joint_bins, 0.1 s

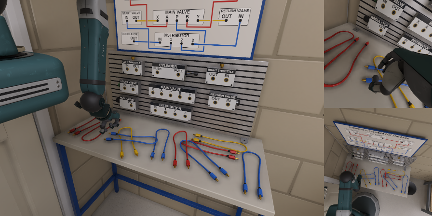R joints -15 72 124 -56 24, 439 134 53, 2 26 -96, 100 -6 1, 13, tips 18 28 106, 17 67 108, 7 43 74. Torso joints 787. Camera -62 -390 466, 82 42 -39, 46 -89 2

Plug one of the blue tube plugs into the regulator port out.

128 129 127 128 128 34 128 128 128 128 128 128 128 128 128 128
